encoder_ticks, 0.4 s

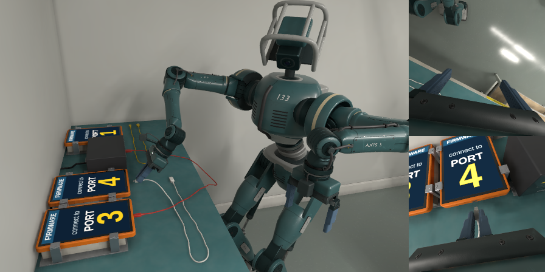R joints 102 26 -124 96 -125 63 105, 590 -161 56, 60 -20 -77, -32 -95 -1, 11. L joints -19 104 23 116 103 -87 31, 362 391 162, 0 0 -100, 0 100 0, 110. Torso joints 333. Base. Camera 974 749 666, -54 -73 -41, -81 58 4
3213,2340,638,3136,627,2768,3239,11,1830,3234,2309,3368,3225,1058,2399,110,333,0,0,2048

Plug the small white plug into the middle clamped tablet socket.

3207,2337,644,3089,643,2747,3198,0,1829,3234,2309,3367,3225,1059,2399,110,333,0,0,2048
